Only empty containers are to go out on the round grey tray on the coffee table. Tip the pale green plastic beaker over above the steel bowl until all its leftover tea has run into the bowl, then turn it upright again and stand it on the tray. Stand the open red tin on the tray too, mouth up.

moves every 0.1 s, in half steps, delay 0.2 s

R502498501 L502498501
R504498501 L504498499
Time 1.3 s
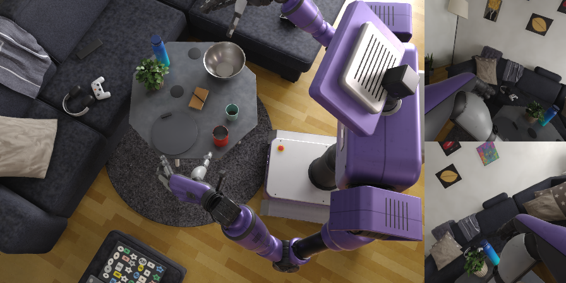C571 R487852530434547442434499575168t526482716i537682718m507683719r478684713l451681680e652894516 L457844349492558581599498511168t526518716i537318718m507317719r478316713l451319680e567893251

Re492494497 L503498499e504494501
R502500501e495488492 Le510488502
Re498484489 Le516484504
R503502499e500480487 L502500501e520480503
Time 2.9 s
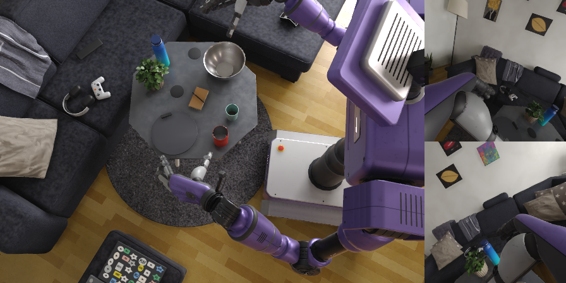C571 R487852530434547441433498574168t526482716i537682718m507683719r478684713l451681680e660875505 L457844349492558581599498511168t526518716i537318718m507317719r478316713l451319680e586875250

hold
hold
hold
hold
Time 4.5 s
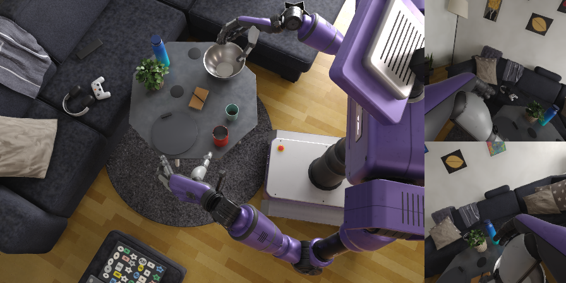C571 R507873496440560446432498573113t526514718i537652719m507654719r478651713l453648693e685875481 L457844349492558581599498511168t526518716i537318718m507317719r478316713l451319680e586874250

R545550416505492491500t500509500i500495500m500498500e547480511
R543552418505492491500t501520499i500489500m500496500e539484497
R539556421503492491500t500498500i500501500m500499500e531484507
R534564423503492491500i500504500e526486511
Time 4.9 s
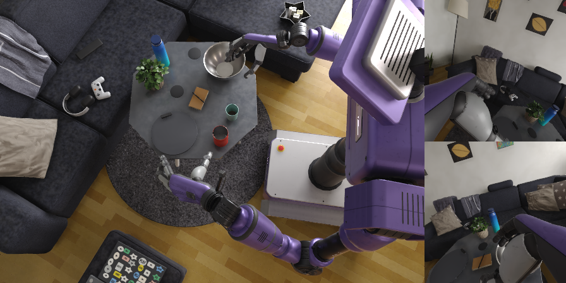C571 R517884478446567448429498571097t527524718i537645719m507649719r478650713l453647694e698871476 L457844349492558581599498511168t526518716i537318718m507317719r478316713l451319680e586874250

R525576430503492492500e516488521
R516580438502494494500e507494515
R509578452501496496500e497498526
R502570467499496497500e488502528
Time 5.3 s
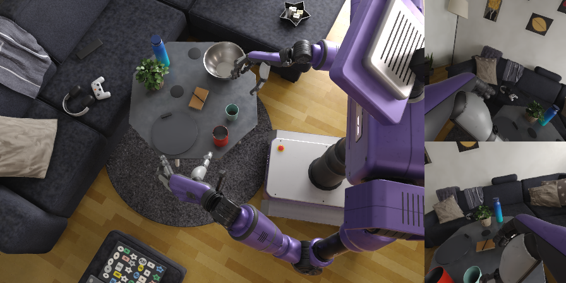C571 R523901462451571450427499569107t526515718i537648719m507648719r478650713l453647694e706868474 L457844349492558581599498511168t526518716i537318718m507317719r478316713l451319680e586874250

R498550482e483506517
R498528493e482508508
R501510498e483508505
Re484506503
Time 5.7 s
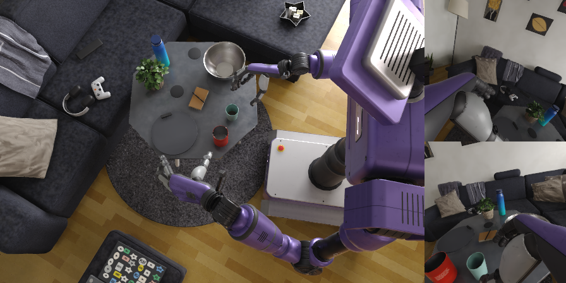C571 R522913457453571449426499567107t526515718i537648719m507648719r478649713l453647694e706868476 L457844349492558581599498511168t526518716i537318718m507317719r478316713l451319680e586874250

hold
hold
hold
hold
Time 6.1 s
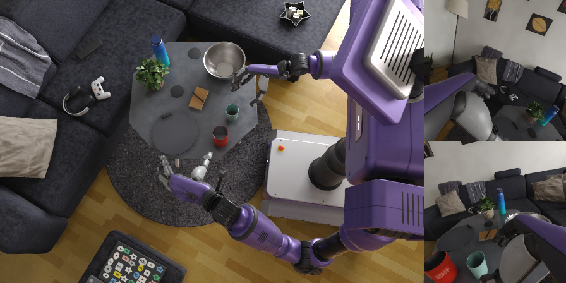C571 R522913457453572449426500567107t526515718i537648719m507648719r478649713l453647694e706868476 L457844349492558581599498511168t526518716i537318718m507317719r478316713l451319680e586874250

hold
R501498503
hold
R502498501
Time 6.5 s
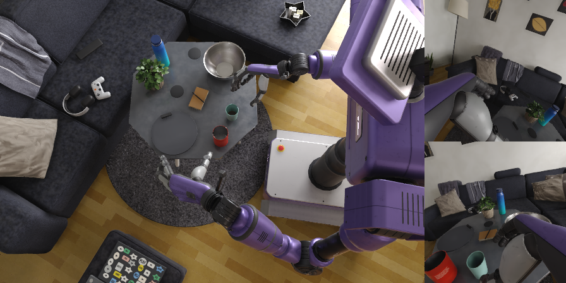C571 R522913457453572449426500567107t526515718i537648719m507648719r478649713l453647694e706868476 L457844349492558581599498511168t526518716i537318718m507317719r478316713l451319680e586874250

hold
hold
R498504495i500501500m500501500r500501500
R491512488t500501500i501500500m499500500r500498500e476514496
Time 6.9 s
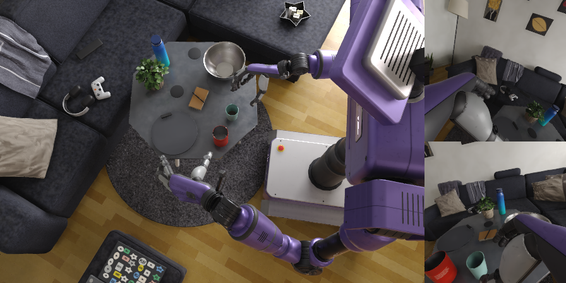C571 R522913457453572449426500567107t526515718i537648719m507648719r478649713l453647694e706868476 L457844349492558581599498511168t526518716i537318718m507317719r478316713l451319680e586874250

R480522478t500505500i500498500m500499500l498504497e466516511
R472532471t500504500i500497500m500497500r500497500l498507498e459518508
R468540465t500504500i500495500m500495500r500496500l499503498e453522496
R465544462i500499500m500499500r500495500l500495499e449522501
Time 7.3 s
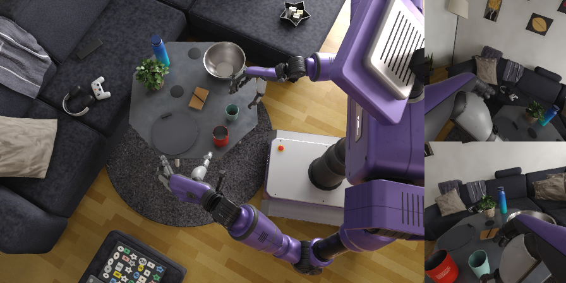C571 R518918453453572449426500567102t527519718i537647719m507648719r478648713l452651692e701870476 L457844349492558581599498511168t526518716i537318718m507317719r478316713l451319680e586874250

R467542462t500507500i500497500m500499500r500495500l500492500e450522492
R471536468t500504500i500495500m500495500r500495500l500497500e454520492
R479526475t500504500m500495500r500495500l500496500e463516495
R485518482t500503500i500495500m500495500r500495500e469510504
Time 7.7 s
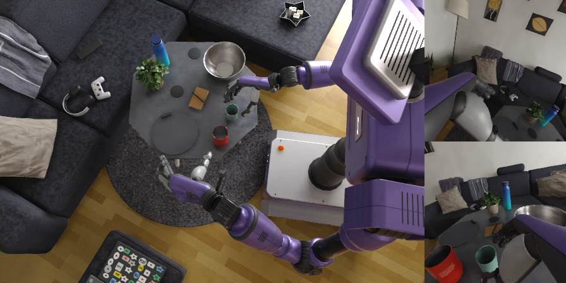C571 R510928445453572448426500567093t527524718i537642719m507644719r478641713l452646691e693874475 L457844349492558581599498511168t526518716i537318718m507317719r478316713l451319680e586874250

R491512488t499503500i500495500m500495500r500495500e475508506
R495508492t499504500i500495500m500495500l500496500
Rt499500500i500499500m500499500
R500500500t500505500i500498500m500499500
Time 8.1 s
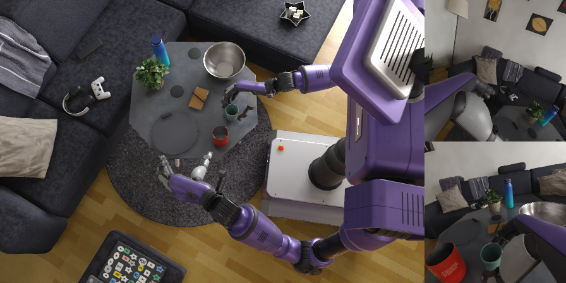C571 R508931441453572449426500567083t526527718i537636720m507637719r478635713l452641691e689875475 L457844349492558581599498511168t526518716i537318718m507317719r478316713l451319680e586874250

Rt500502500m500498500
Rt501504500i500497500
Rt500503500i500496500m500496500r500496500l500497500
Rt500504500i500495500m500495500r500495500l500496500
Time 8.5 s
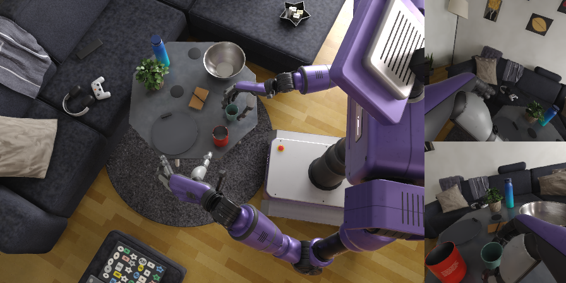C571 R507931441453572449426500567078t526530718i537634720m507635719r478635713l452639691e689875475 L457844349492558581599498511168t526518716i537318718m507317719r478316713l451319680e586874250

Rt500504500i500495500m500495500r500495500l500496500
Rt500504500i500495500m500495500r500495500l500496500
Rt500504500i500495500m500495500r500495500l500496500
Rt500504500i500495500m500495500r500495500l500496500
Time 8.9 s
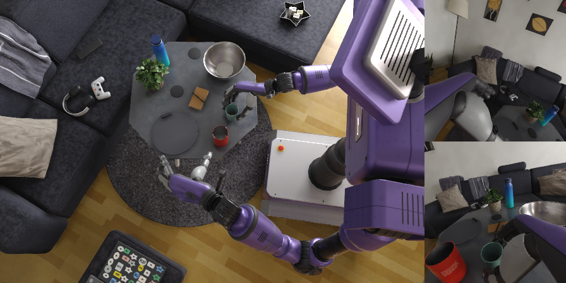C571 R507931441453572449426500567067t527535718i537627720m507629719r479629713l452634691e689875475 L457844349492558581599498511168t526518716i537318718m507317719r478316713l451319680e586874250

Rt500499500i500499500m500495500r500495500l500496500
Rt500501500i500499500m500499500r500495500l500494500
Rt500507499i500496499l500494500
Rt501514498i500494499m500499499
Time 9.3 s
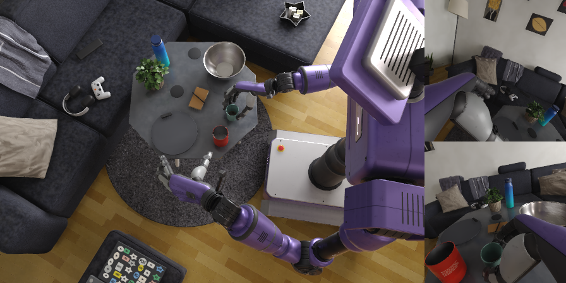C571 R507931441453572449426500567063t527535718i537625720m507624720r479622713l452628691e689875475 L457844349492558581599498511168t526518716i537318718m507317719r478316713l451319680e586874250

Rt501516497i500492498m500497498
Rm500496499
Ri499490498m500495499r500498500l500498500
hold
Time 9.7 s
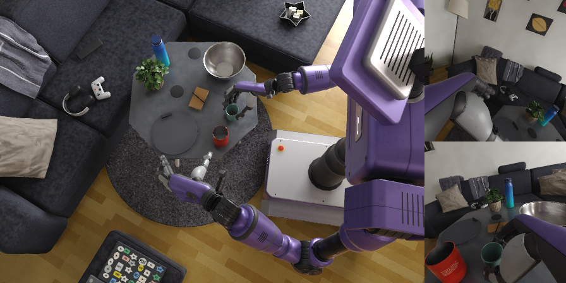C571 R508931441453572449426500567060t527539717i537625719m507625719r479620713l452624691e689875475 L457844349492558581599498511168t526518716i537318718m507317719r478316713l451319680e586874250

hold
R501488504
R501476509
R499454519503500499500
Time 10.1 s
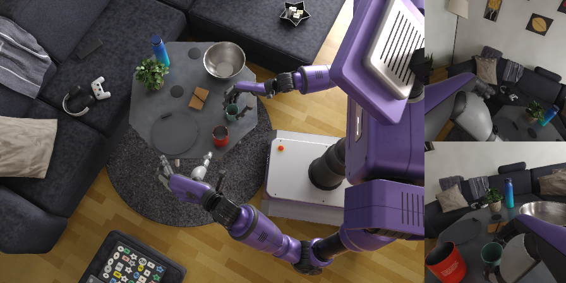C571 R507931442453572449426500567060t526539717i536624719m507625719r479618713l452622691e689875475 L457844349492558581599498511168t526518716i537318718m507317719r478316713l451319680e586874250

R499436527
R496418539505498498500e474498554
R497412550508498496500e467496567
R493412559508498496500e461494573
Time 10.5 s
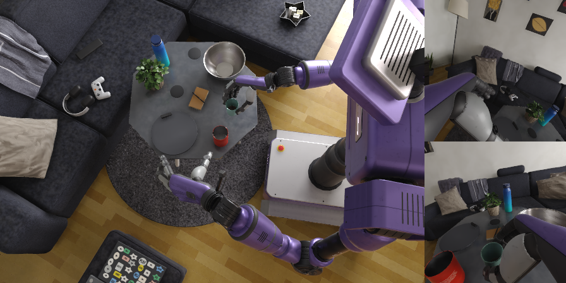C571 R507918448453574451427499568060t526538717i536624719m507625719r479618713l452622691e688875481 L457844349492558581599498511168t526518716i537318718m507317719r478316713l451319680e586874250

R491418565510498497500e456492580
R492428576511498498500
R490440586512498496500
R491452590515498495500
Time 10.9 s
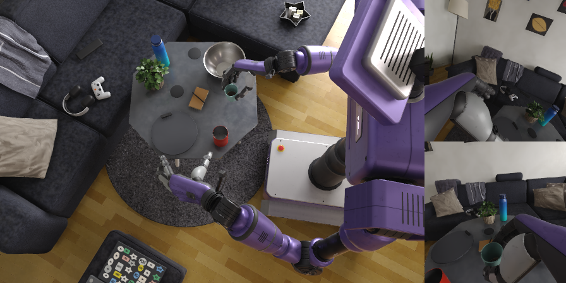C571 R506901463455579457427496568060t526539717i536624719m507625719r479618713l452622691e683872495 L457844349492558581599498511168t526518716i537318718m507317719r478316713l451319680e587874250

R489464596517498493500e455476584
R489478600519498494500e460472581
R489488600519500494500e464472570
R491496601519502494500e467474561
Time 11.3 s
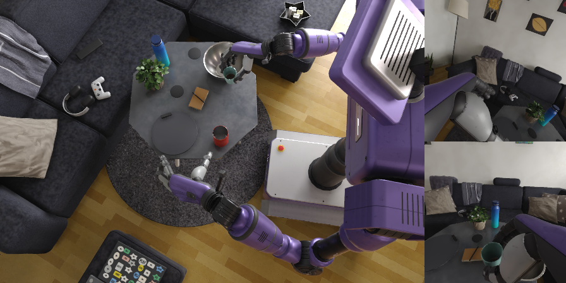C571 R504894484460585466425492566060t526539717i536624719m507625719r479618713l452622691e676867513 L457844349492558581599498511168t526518716i537318718m507317719r478316713l451319680e587874250

R490498598521502495500
R489498600521502495500
R492500597521500495500
R495500585519502494500
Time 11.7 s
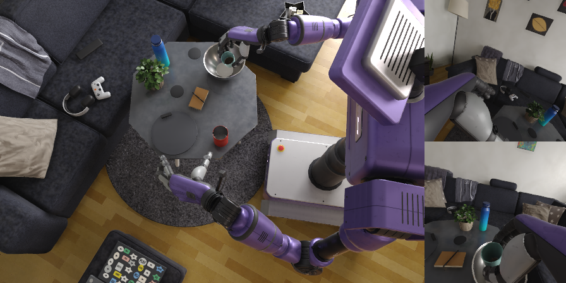C571 R501894507465591479425486565060t526539717i536624719m507625719r479618713l452622691e671860526 L457844349492558581599498511168t526518716i537318718m507317719r478316713l451319680e587874250

R494498568515502495500e474482531
R496498545511502498500e477488522
R501498528e484496509
R502500511504502499500e486506497
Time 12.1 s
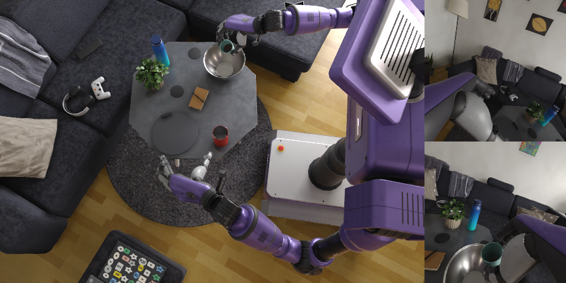C571 R500895523469594488424483563060t526539717i536624719m507625719r479618713l452622691e669854535 L457844349492558581599498511168t526518716i537318718m507317719r478316713l451319680e587874250

hold
hold
hold
hold
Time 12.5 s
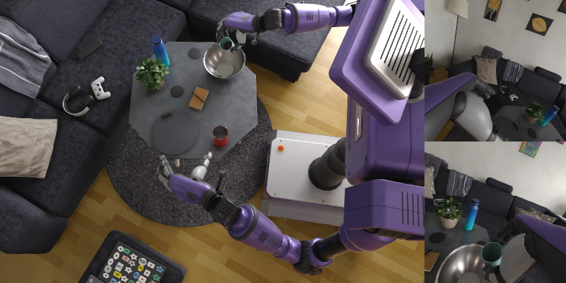C571 R500895525469595490424482563060t526539717i536624719m507625719r479618713l452622691e669854534 L457844349492558581599498511168t526518716i537318718m507317719r478316713l451319680e586874250

hold
R503498499
hold
R503498499
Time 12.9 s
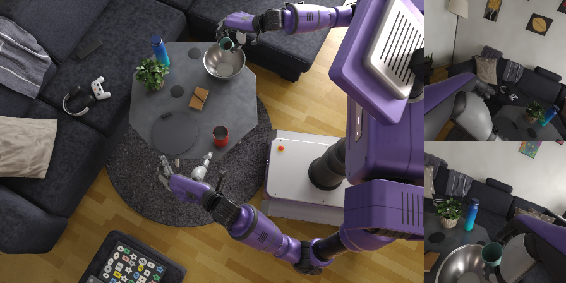C571 R500895525469595491425482563060t526539717i536624719m507625719r479618713l452622691e669855534 L457844349492558581599498511168t526518716i537318718m507317719r478316713l451319680e586874250

hold
hold
R502498501504500499500
R502500501510500497500
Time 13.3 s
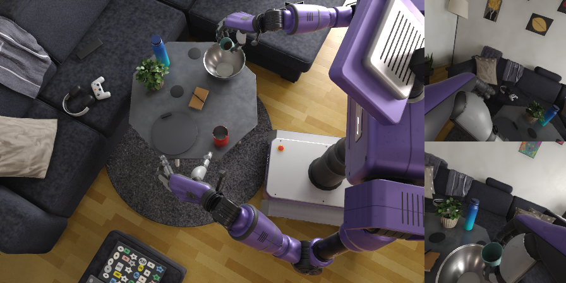C571 R500895525469595491425482563060t526539717i536624719m507625719r479618713l452622691e669855534 L457844349492558581599498511168t526518716i537318718m507317719r478316713l451319680e586874250

R501500498520500492500
R499500497528500489500
R499502496532500488500
R499504496535498487500t500514498i500491499
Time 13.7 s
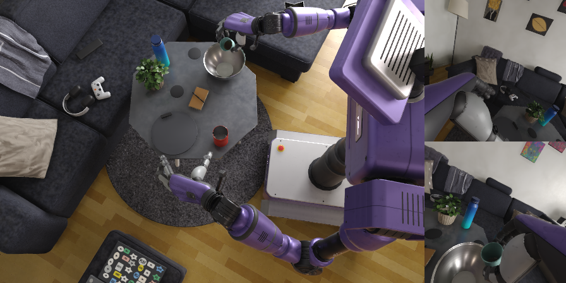C571 R500896526474596504424477561060t527539717i536624719m507625719r479618713l452622691e664856533 L457844349492558581599498511168t526518716i537318718m507317719r478316713l451319680e586874250

R499508496533498486500e443510494
R499510496531498486500e443510492
R499512497528498487500e449510488
R499512496526498488500e454510487
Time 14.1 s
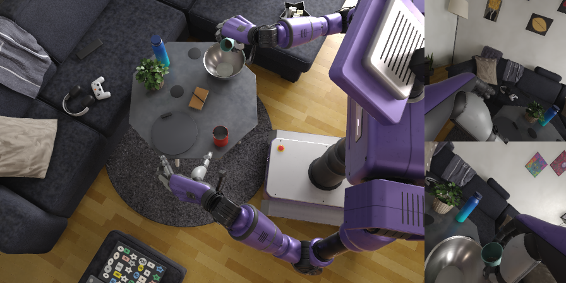C571 R501897527483594530422469554060t526538718i537624720m507625719r479618713l452622691e654859530 L457844349492558581599498511168t526518716i537318718m507317719r478316713l451319680e587874250

R499510496523498489500
R501512496521498489500
R499510496520498490500
R499512496520498490500
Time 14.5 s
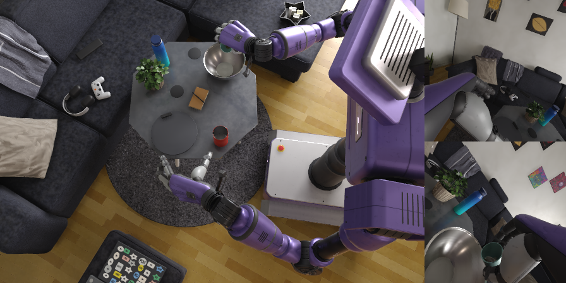C571 R501900527491587548419465547060t526538718i537624720m507625719r479618713l452622691e647862527 L457844349492558581599498511168t526518716i537318718m507317719r478316713l451319680e586874250

R499512496520498490500
R499512496520500490500
R499512496520500490500
R499510496520498490500e465506485
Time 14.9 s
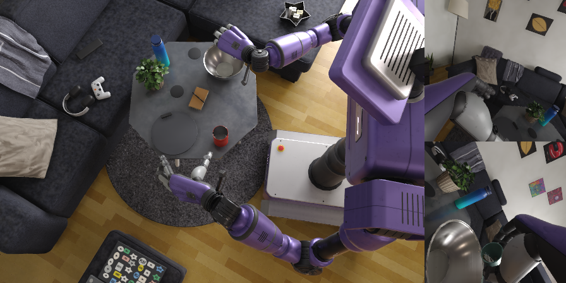C571 R501902527497578563416463540060t526538718i537624720m507625719r479618713l452622691e642864524 L457844349492558581599498511168t526518716i537318718m507317719r478316713l451319680e586874250

R501508496520498490500e467504486
R499506496522498491500e466506483
R500506494523500489500
R500506494526500488500
